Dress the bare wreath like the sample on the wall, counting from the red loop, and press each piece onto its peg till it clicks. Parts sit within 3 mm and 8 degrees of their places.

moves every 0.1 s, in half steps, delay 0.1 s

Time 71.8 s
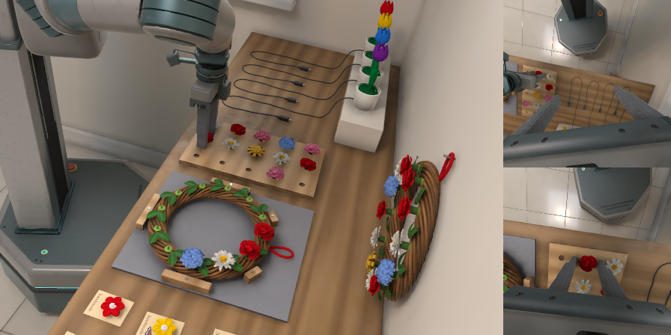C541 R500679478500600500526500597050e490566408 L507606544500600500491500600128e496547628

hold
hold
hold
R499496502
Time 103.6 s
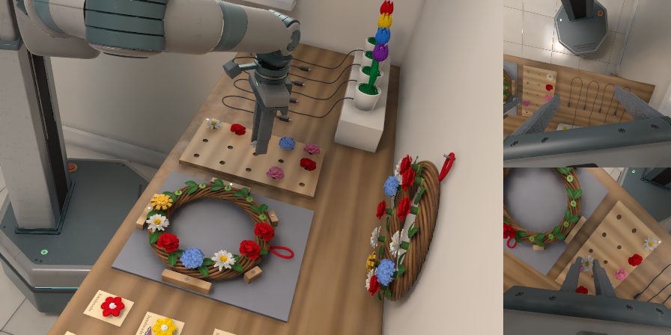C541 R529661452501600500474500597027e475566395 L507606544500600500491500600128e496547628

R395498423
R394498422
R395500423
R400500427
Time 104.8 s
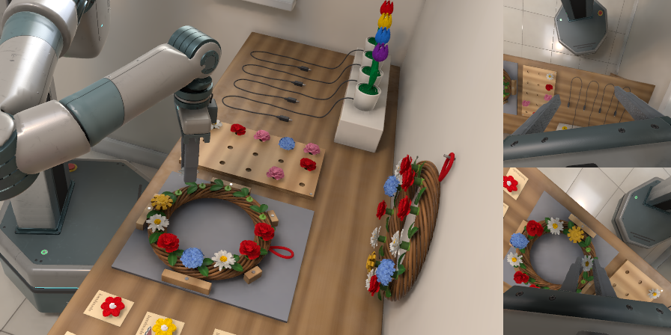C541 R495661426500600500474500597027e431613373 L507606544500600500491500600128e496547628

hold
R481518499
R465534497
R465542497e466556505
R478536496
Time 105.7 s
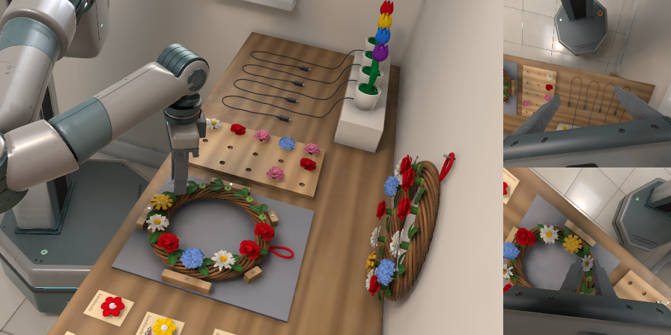C541 R490670425500600500474500597027e426622374 L507606544500600500491500600128e496547628

hold
hold
R498502503500500500523
hold
hold
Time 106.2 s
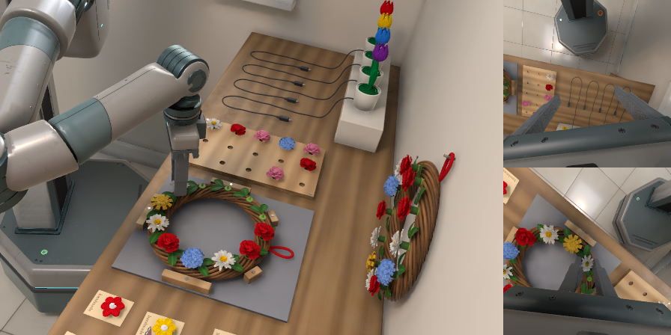C541 R490670425500600500474500597044e426622374 L507606544500600500491500600128e496547628

hold
R497494500
R497480500
R497464500
R499460502
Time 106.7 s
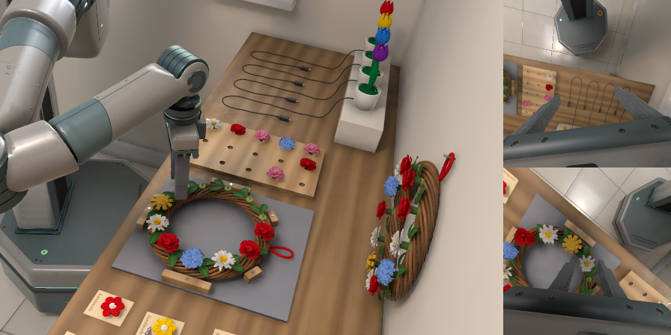C541 R490670425500600500474500597050e426622374 L507606544500600500491500600128e496547628

R499468502
hold
hold
hold
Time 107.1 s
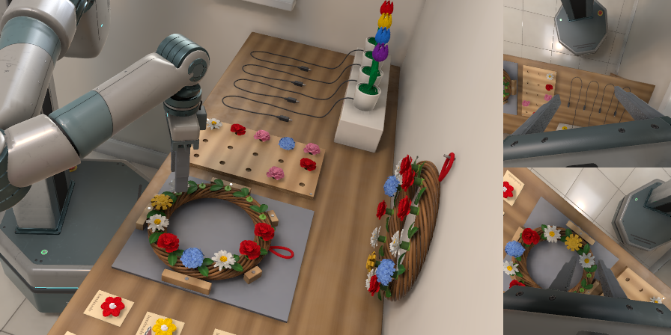C541 R490665425500600500474500597050e427620373 L507606544500600500491500600128e496547628

R499496502500500500464
hold
hold
hold
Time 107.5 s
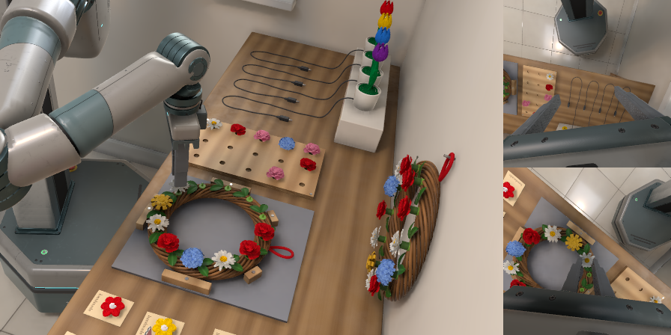C541 R491665425500600500474500597013e427620373 L507606544500600500491500600128e496547628

R496500502
R496510502
R496522502
R497528500
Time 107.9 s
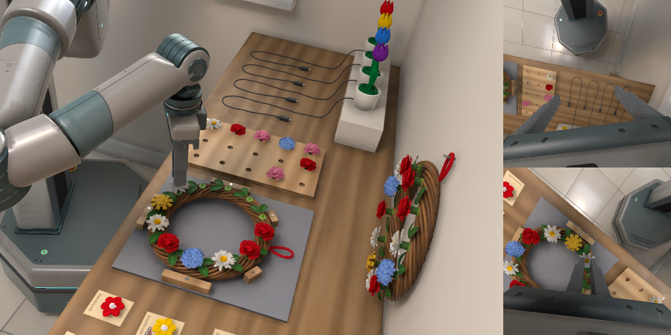C541 R490666425500600500474500597014e427621374 L507606544500600500491500600128e496547628

R499530502
R499524502
hold
hold
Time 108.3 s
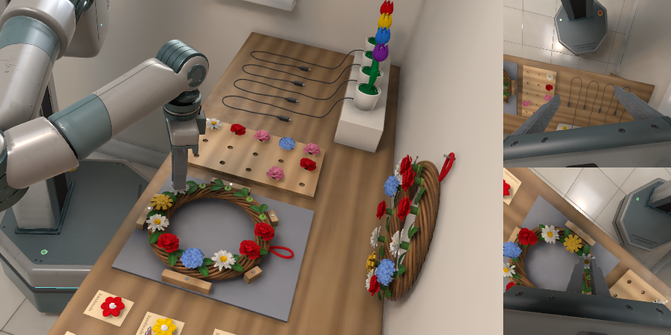C541 R490668425500600500474500597014e426621374 L506606545500600500491500600128e496547628

hold
hold
hold
R499494504500504500500
R503474512500506500536
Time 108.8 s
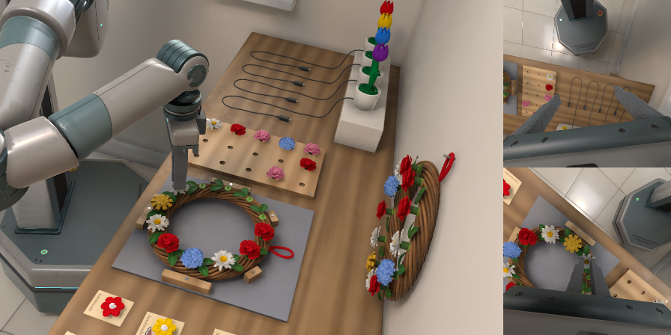C541 R490668425500600500474500597014e427621374 L506606545500600500491500600128e496547628

R519466541
R532464575501506498500
R541476600498508499500e607302514
R548488614500508500500e627294536
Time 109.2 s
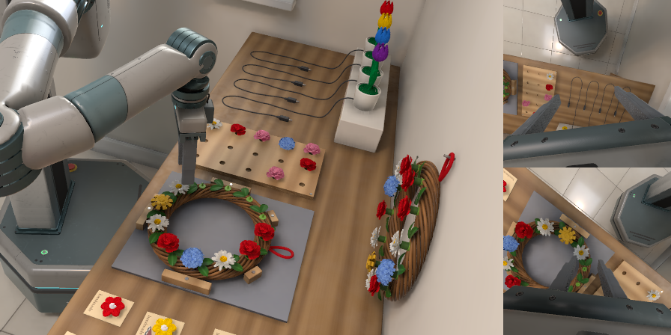C541 R494664432500600500477500597050e433610373 L507606544500600500491500600128e496547628

R551498624503508500500e644312564
R556500630503506500500e655342583
R556502633503506500500e656370599
R555502635503506500500
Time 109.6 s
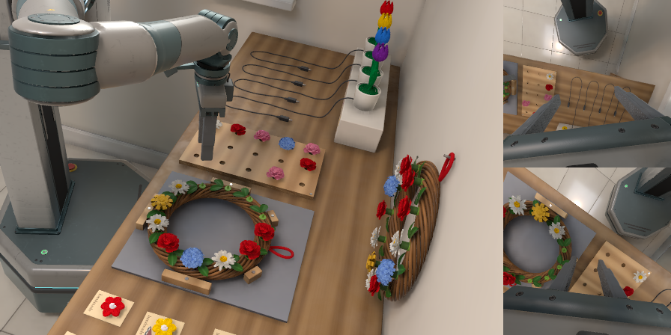C541 R503663451500600498482501598050e455577381 L507606544500600500491500600128e496547628

R555504635504508498500
R555508635504508498500
R554514629504508498500
R550520618503508500500
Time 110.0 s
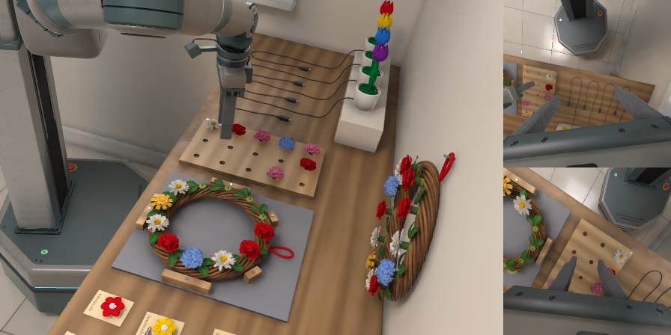C541 R512664472500600499486501599050e479561400 L507606544500600500491500600128e496547628

R541522600503508500500
R530520577e565504570
R519514549501506498500e542510544
R508508526e523510522
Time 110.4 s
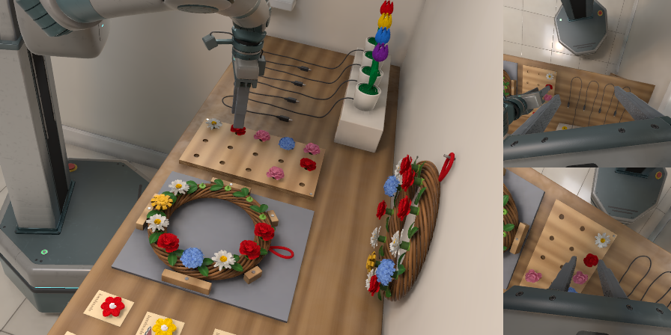C541 R519668488499600499490501600050e496558419 L507606544500600500491500600128e496547628

R502502511501502498500
R499500504
hold
hold
R500516500
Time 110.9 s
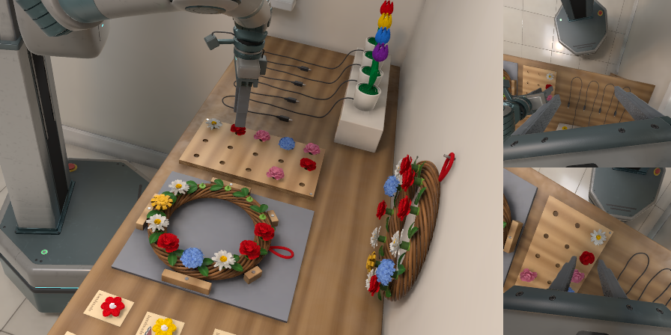C541 R520669489500600500491500600050e497559420 L507606544500600500491500600128e496547628

R500534500
R500546500
R499548502
R499538502
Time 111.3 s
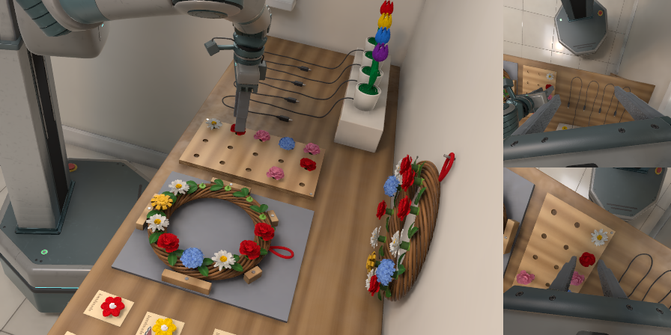C541 R520673489500600500491500600050e499561420 L507606544500600500491500600128e496547628

R497526500
R497514500
hold
hold
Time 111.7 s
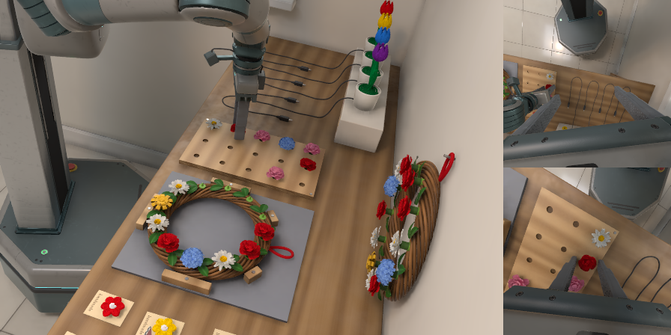C541 R520679489500600500491500600050e501564422 L507606544500600500491500600128e496547628

R499498502500500500474
R499498502
hold
hold
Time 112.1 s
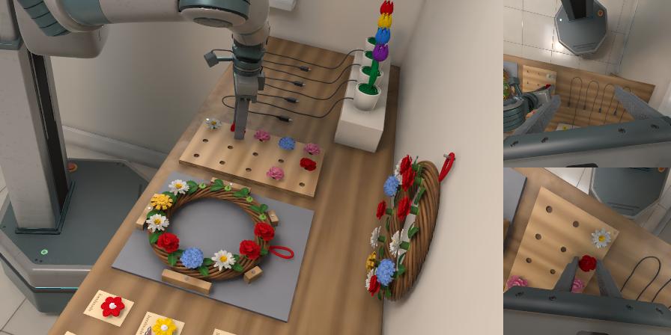C541 R520679489500600500491500600037e501564422 L507606544500600500491500600128e496547628

R497496500
R497482500
R497464500
R496436495
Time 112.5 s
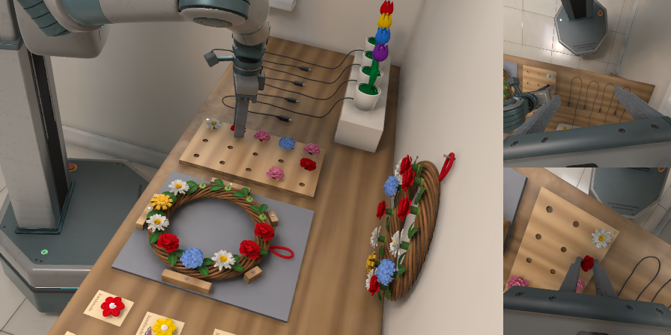C541 R520678489500600500491500600027e500563421 L507606544500600500491500600128e496547628

R493416485
R487416453e437472441
R478428422e417492414
R472454393e404516395
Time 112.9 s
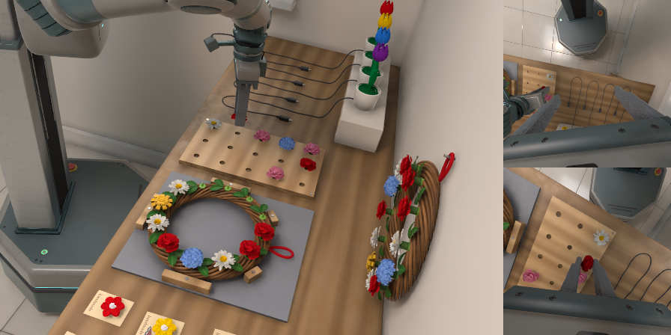C541 R519667486500600500491500600026e494558417 L507606545500600500491500600128e496547628

R468476378e397536390
R467490372
R467496369
R467498369
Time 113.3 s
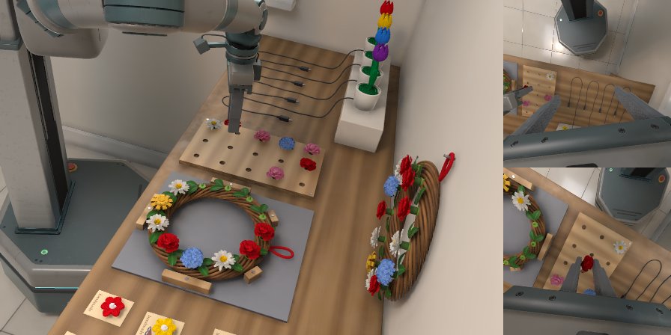C541 R515661468500600501491499600026e477562398 L507606544500600500491500600128e496547628

R466500371
R468500375
R470500386
R476500408
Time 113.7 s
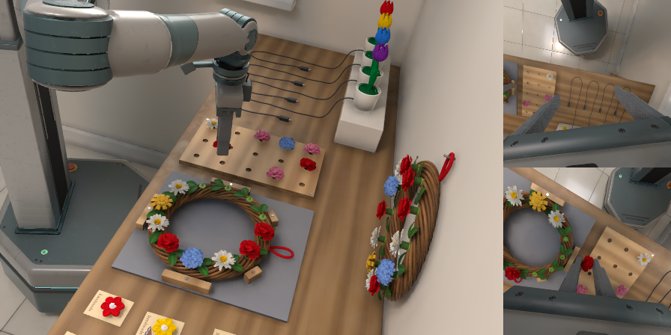C541 R509661444500600501491499600026e452580379 L507606544500600500491500600128e496547628

R481500431
R488500459
hold
hold
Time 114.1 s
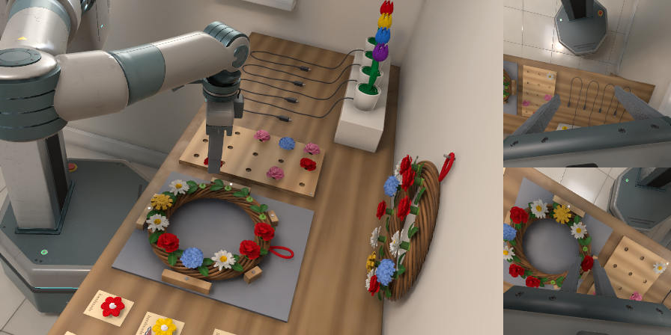C541 R507661434500600501491499600026e444589376 L507606544500600500491500600128e496547628

hold
hold
R482516497
R466534495
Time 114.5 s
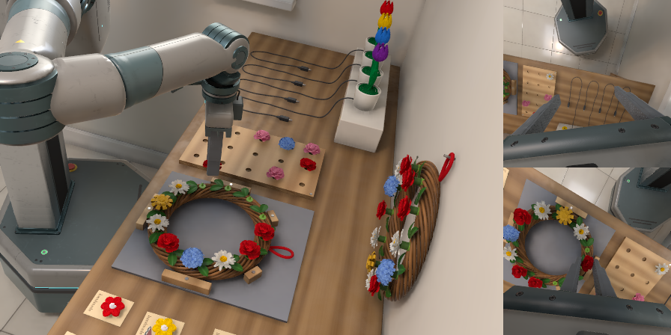C541 R506662432500600500491500600026e443590375 L507606544500600500491500600128e496547628

R468542496
R478536499
R490528500
R496522502
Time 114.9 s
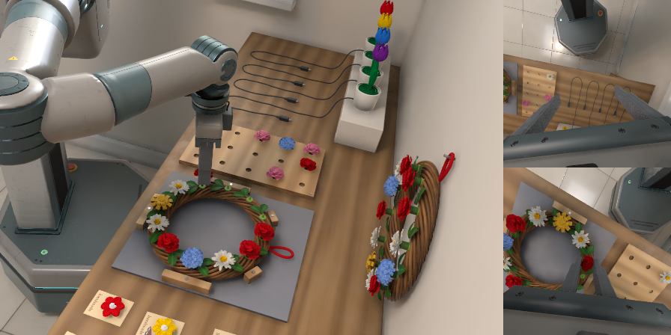C541 R502668432500600500491500600026e440596374 L507606544500600500491500600128e496547628

hold
R499506502
hold
hold
hold
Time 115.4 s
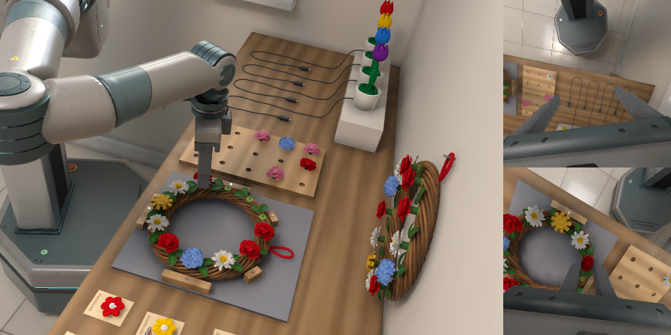C541 R502670432500600500491500600027e440596374 L507606544500600500491500600128e496547628

R497502500500500500523
hold
hold
hold
R498484503
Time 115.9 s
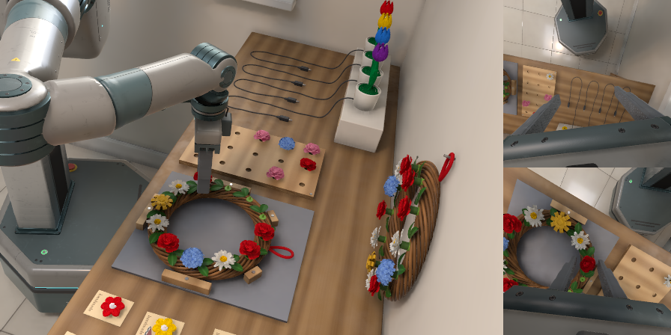C541 R502671432500600500491500600050e440597374 L507606544500600500491500600128e496547628

R498464503
R499456502
R499460502
R497474500
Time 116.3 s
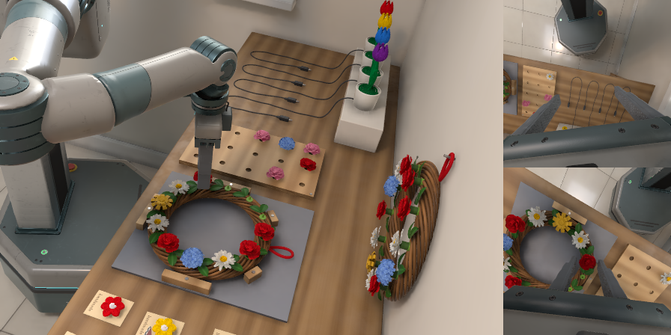C541 R502667432500600500491500600050e440596374 L507606544500600500491500600128e496547628

hold
hold
hold
R499498502500500500464
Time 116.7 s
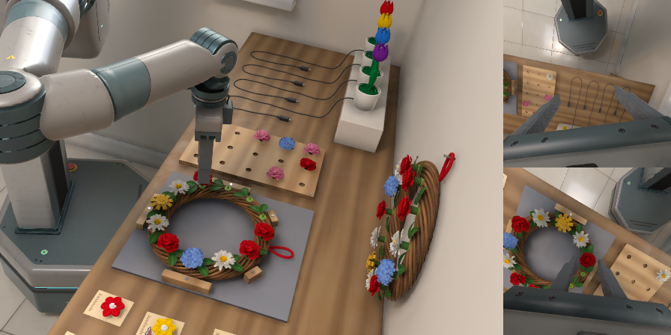C541 R502664432500600500491500600050e440596374 L507606544500600500491500600128e496547628

hold
hold
hold
R496504502
R496514502
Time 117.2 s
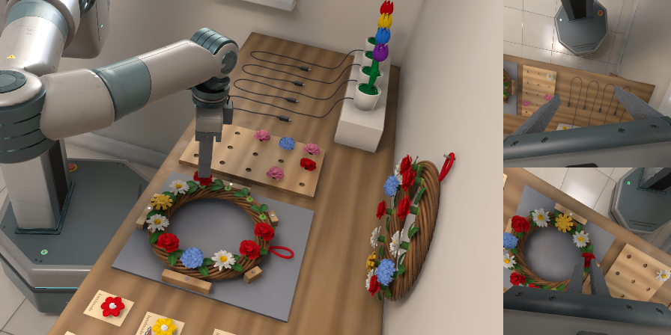C541 R502664432500600500491500600014e440595374 L507606544500600500491500600128e496547628

R496524502
R499530502
R499526502
R497520500
